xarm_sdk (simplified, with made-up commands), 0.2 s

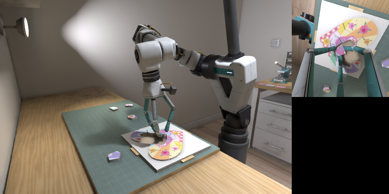R 548 98 853, -15 3 -99, 98 -11 -15, 29, tips 0 -22 199, 18 10 199, -18 11 199. Base. Camera 850 628 1169, -40 -87 -28, -90 43 -3
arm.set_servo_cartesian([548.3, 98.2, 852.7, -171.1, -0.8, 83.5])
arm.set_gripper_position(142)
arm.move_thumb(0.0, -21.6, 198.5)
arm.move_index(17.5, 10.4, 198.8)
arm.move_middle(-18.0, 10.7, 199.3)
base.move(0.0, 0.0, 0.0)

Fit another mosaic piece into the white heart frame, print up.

arm.set_servo_cartesian([547.9, 102.1, 850.7, -171.1, -1.4, 82.5])
arm.set_gripper_position(72)
arm.move_thumb(0.0, -15.2, 196.9)
arm.move_index(8.3, 5.0, 195.8)
arm.move_middle(-8.1, 4.3, 196.0)
base.move(0.0, -0.1, 0.0)
